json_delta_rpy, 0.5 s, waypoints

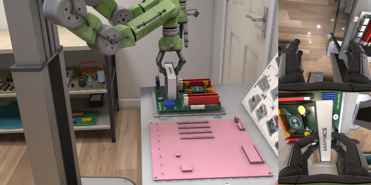R 388 85 116, 1 0 -100, -100 -7 -1, 29, tips 18 -22 145, 18 23 145, -18 23 145, -18 -22 146. L 436 357 168, 0 0 -100, 13 -99 0, 126, tips 18 74 147, 18 -74 147, -18 -74 147, -18 74 147. Base. Camera 368 -1186 588, -8 91 -41, 100 7 -4

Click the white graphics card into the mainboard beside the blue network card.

{"right": {"position": {"x": 0.3, "y": 0.1, "z": 3.1}, "rotation": {"roll": 0.1, "pitch": 0.0, "yaw": 0.0}, "thumb": {"thumb_x": 0.0, "thumb_y": -1.2, "thumb_z": 0.1}, "index": {"index_x": 0.0, "index_y": 0.9, "index_z": 0.7}, "middle": {"middle_x": 0.0, "middle_y": 0.9, "middle_z": 0.7}, "ring": {"ring_x": 0.0, "ring_y": -0.7, "ring_z": 0.7}}, "left": {"position": {"x": -0.5, "y": -0.5, "z": 0.6}}, "base": {"forward": 0.0, "left": -0.1, "turn_left": 0.0}}
